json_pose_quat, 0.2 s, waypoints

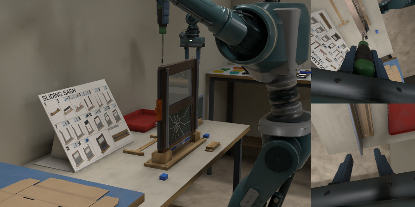R 490 -439 315, -1 -1 -100, 100 3 -1, 44. L 366 131 526, 0 1 -100, -79 61 1, 29. Base. Camera -308 1478 558, 45 -87 -21, -89 -46 0
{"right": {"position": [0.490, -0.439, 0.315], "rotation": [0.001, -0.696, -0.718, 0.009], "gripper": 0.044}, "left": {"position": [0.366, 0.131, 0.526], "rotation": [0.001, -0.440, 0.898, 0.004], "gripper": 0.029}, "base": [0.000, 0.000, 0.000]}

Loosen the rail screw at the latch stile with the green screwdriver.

{"right": {"position": [0.490, -0.440, 0.314]}, "left": {"position": [0.365, 0.131, 0.526], "rotation": [0.002, -0.193, 0.981, 0.003], "gripper": 0.000}}
